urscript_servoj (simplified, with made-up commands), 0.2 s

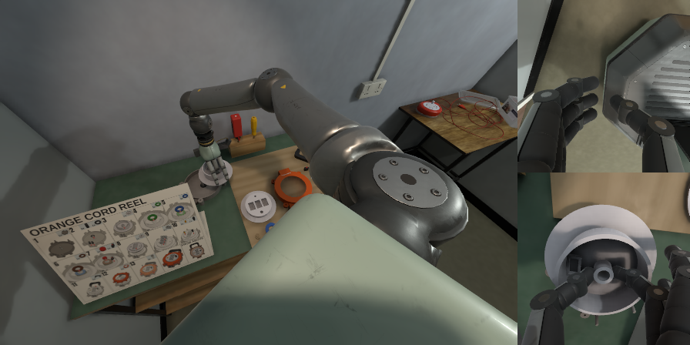R joints 86 32 -110 62 -72 10 -45, 615 -297 895, -7 2 -100, -97 23 7, 18, tips 0 -19 145, 23 79 145, 0 16 146, -23 77 145. L joints 19 25 -128 49 0 -18 -146, 121 284 435, 1 -1 -100, 1 -100 1, 13, tips 0 17 145, 23 -15 147, 0 -15 147, -23 -15 147. Torso joints 817. Base. Head -46 52. Camera 107 -54 1537, 43 -44 -79, -72 -70 0
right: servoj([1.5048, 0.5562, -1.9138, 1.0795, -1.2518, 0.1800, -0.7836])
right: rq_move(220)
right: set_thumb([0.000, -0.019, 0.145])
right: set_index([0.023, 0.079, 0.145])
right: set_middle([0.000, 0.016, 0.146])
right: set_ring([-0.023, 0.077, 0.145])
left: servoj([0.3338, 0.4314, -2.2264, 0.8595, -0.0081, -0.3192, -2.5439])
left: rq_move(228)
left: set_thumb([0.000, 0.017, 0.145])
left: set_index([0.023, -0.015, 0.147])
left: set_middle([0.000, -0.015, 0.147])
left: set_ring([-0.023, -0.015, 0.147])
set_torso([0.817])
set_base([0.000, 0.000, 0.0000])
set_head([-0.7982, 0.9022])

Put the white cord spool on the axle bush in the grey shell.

right: servoj([1.5202, 0.4922, -1.9450, 1.0510, -1.2486, 0.1956, -0.9072])
right: rq_move(249)
right: set_thumb([0.000, -0.006, 0.140])
right: set_index([0.023, 0.078, 0.145])
right: set_middle([0.000, -0.001, 0.139])
right: set_ring([-0.023, 0.078, 0.145])
left: rq_move(227)
set_base([0.000, 0.000, -0.0001])
